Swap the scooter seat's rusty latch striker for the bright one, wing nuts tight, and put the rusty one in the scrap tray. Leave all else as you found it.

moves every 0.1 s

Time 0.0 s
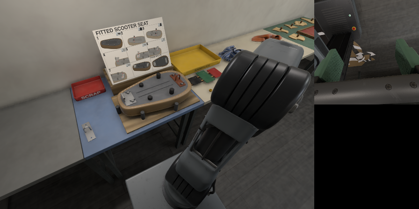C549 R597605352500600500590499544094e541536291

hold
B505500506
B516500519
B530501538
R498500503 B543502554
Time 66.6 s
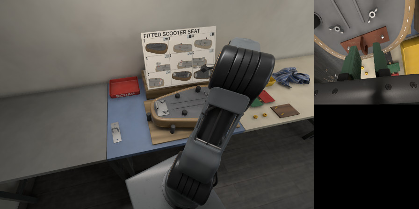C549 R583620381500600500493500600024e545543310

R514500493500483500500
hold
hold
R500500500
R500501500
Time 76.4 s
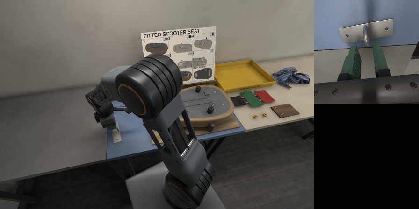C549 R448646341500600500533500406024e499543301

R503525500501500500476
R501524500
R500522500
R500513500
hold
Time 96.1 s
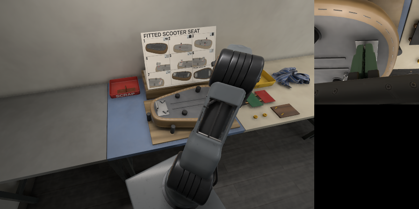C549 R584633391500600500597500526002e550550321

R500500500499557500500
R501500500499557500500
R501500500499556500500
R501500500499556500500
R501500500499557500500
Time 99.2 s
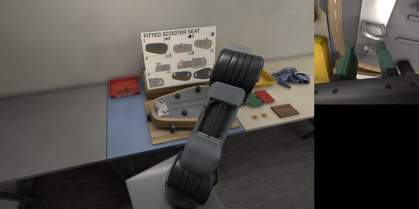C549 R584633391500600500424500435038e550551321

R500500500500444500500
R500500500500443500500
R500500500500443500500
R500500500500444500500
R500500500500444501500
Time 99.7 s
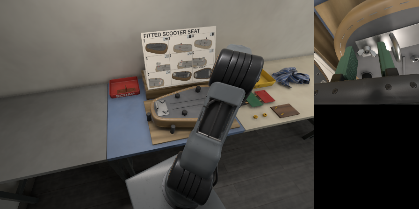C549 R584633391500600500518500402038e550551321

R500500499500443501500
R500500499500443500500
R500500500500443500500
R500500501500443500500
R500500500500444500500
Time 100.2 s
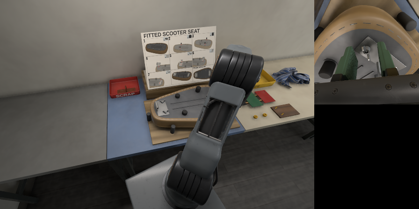C549 R584633391500600500590500457038e550551321

R500500500500443500500
R500500500500443500500
R500500500500444500500
R500499500500444500500
R500500500500443501500
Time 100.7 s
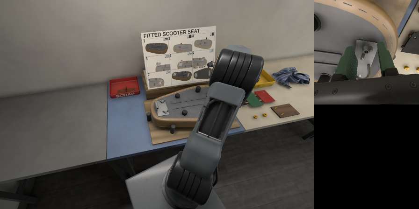C549 R584633391500600500577500564038e550551321

R500500500500443501500
R500500500501443500500
R500500500501443500462
R500500500500443500500
R500500500500443500500
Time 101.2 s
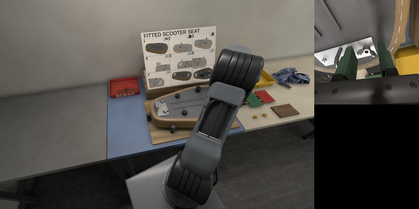C549 R584633391500600500482500598038e550551321

R500500500500444500500
R500500500500448500500
R500500499500466500500
R500500499500491500500
R500500499500521500500
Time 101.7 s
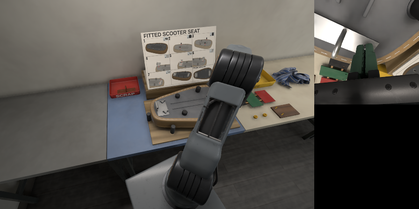C549 R584633391500600500423500564003e550551321

R500500499500545500500
R500500500500555500500
R500500500500557500500
R500500500500557500500
R500500500500557500500
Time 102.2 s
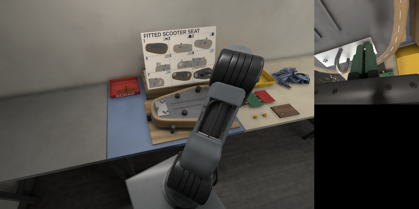C549 R584633391500600500496500600002e550551321

R500500500500556500500
R500500500500556500500
R500500500500556500500
R500500501500557500500
R500500501499557500500
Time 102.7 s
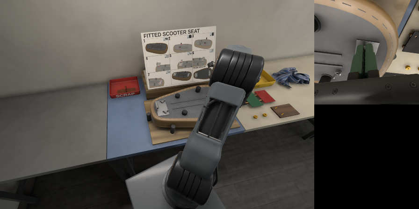C549 R584633391500600501584499554002e550550321

R500500501500557500500
R500500501500557500500
R500500501500557500500
R501500501500557500500
R501500501499557500500
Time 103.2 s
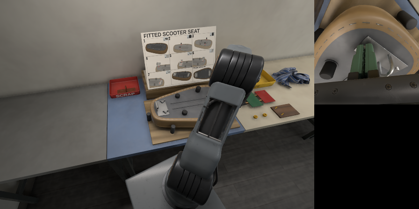C549 R584633391500600500584500445002e550550321

R501500501500557500500
R501500501500557500500
R501500501500557500500
R501500500500557500500
R501500500500557500500
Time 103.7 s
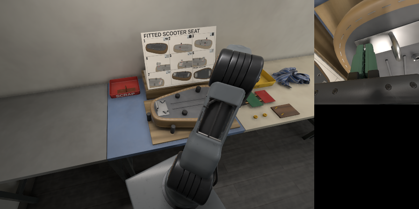C549 R584633391500600500494500400002e550551321

R501500500500557500500
R501500500500557500500
R501500500500557500500
R501500500500556500500
R501500499500556500500
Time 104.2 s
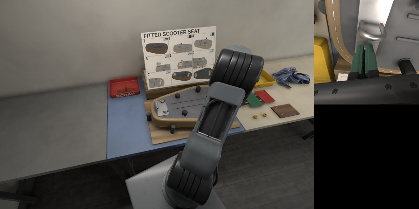C549 R584633391500600500411500455002e550551321

R501500499500557500500
R501500499500553500536
R500500499499534500500
hold
R500500499500502500500
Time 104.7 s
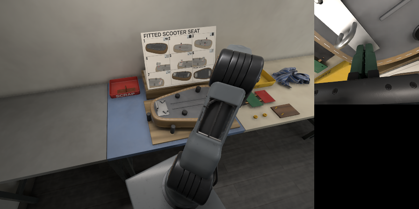C549 R584633391500600500403500525003e550551321

hold
hold
hold
hold
hold
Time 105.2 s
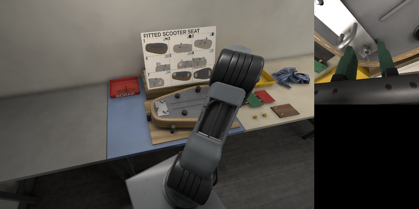C549 R584633391500600500403500525038e550551321

hold
R500500500500477500500
R500500500500453500500
R500500500500444500500
R500500500500444500500
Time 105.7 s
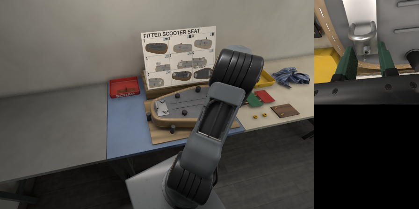C549 R584633391500600500407500462038e550551321

R500500500500443500500
R500500500500443500500
R500500500500443500500
R500500500500444500500
R500500500500443500500
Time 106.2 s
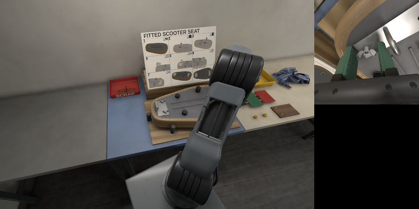C549 R584633391500600500487500401038e550551321

R500500500500443501500
R500500500500444501500
R500500500500444500500
R500500500500444500500
R500499500500443500500
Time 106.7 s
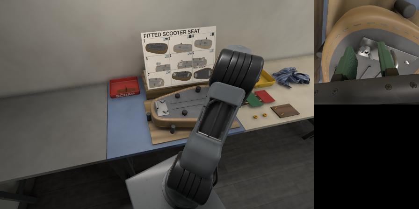C549 R584633391500600500579500439038e550551321

R500500500500443500500
R500500500500443500500
R500500500500444500500
R500500500500443501500
R500500500500443501500
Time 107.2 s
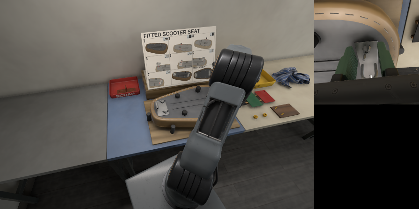C549 R584633391500600500592500539038e550551321

R500500500500444500500
R500500500501444500500
R500500500501444500500
R500500500500444500500
R500500500500443500462
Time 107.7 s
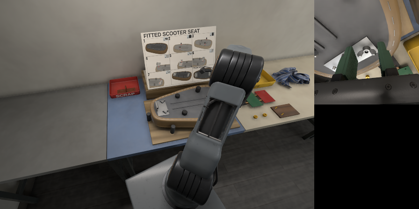C549 R584633391500600500514500599038e550551321

R500500500500443500500
R500500500500443500500
R500499500500444500500
R500500500500447500500
R500500500500466500500
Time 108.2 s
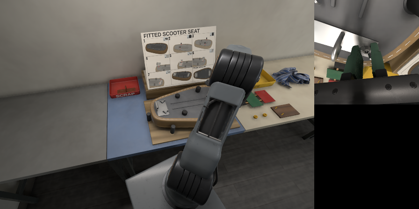C549 R584633391500600500425500566013e550551321

R500500500500491500500
R500500500500522500500
R500500500500545500500
R500500500500555500500
R500500500500557500500
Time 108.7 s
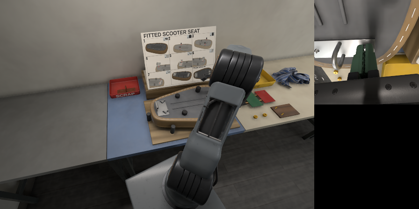C549 R584633391500600500475500597002e550551321

R500500500500556500500
R500500500500556500500
R500500500500557500500
R500500500500557500500
R500500500500557500500
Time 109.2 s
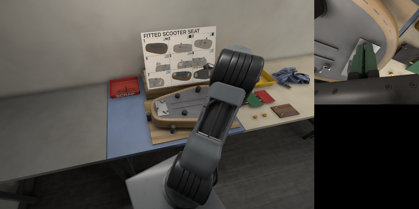C549 R584633391500600500564500577002e550551321

R500500500499556500500
R500500501499556500500
R500500501499557499500
R500500501499557499500
R500500501499557500500
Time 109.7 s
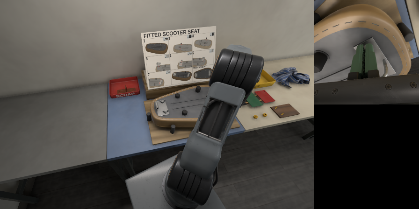C549 R584633391500600501596500473002e550551321

R501500501499557500500
R501500501499556500500
R501500501500557500500
R501500501500556500500
R501500500500556500500
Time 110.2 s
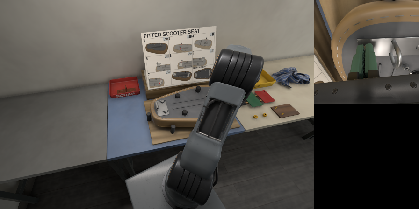C549 R584633391501600500526500403002e550551321

R501500500500556500500
R501500500500557500500
R501500500500558500500
R501500500500557500500
R501500500500557500500
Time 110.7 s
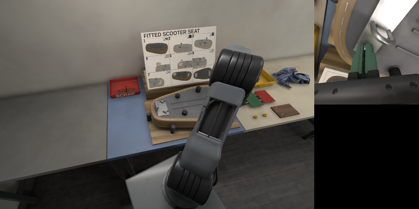C549 R584633391500600500437500423002e550551321

R501500500500556500500
R501500500500557500500
R501500500500557500500
R500500500500553500536
R500500500500533500500
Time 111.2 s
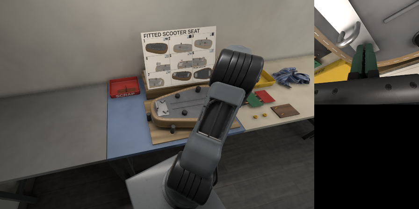C549 R584633391500600500402500520002e550551321

R500500500500512500500
hold
hold
hold
hold
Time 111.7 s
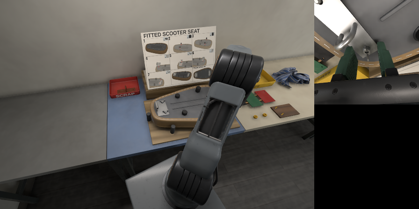C549 R584634391500600500403500524038e550551321

hold
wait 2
R500500500500479500500
R500500500500457500500
R500500500500448500500
R500500500500448500500
